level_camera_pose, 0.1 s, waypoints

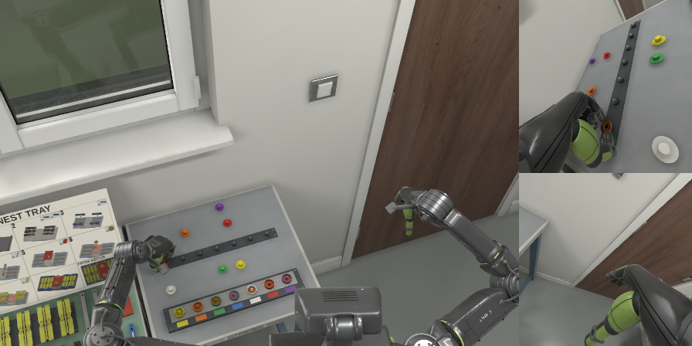R 414 1367 932, 0 100 0, -8 0 100, 96, tips 15 -12 123, 21 106 124, 4 106 125, -13 107 122, -28 104 102. L -289 1592 907, 0 100 -1, -51 0 -86, 9, tips 18 -29 106, 18 -63 108, 7 -44 72, -9 -40 64, -21 -39 57. Base. Camera 2406, 0 78 62, 100 0 0
R603842483500600500492500600096t500500500i500500500m500500500r500500500l500500500 L428898477500600499449500414009t500500500i500500500m500500500r500500500l500500500 B500500500

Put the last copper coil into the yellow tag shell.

R604842483500600500492500600096 L430891469500600500441500419000t500497498i501505498m500500497r500500497l500500498
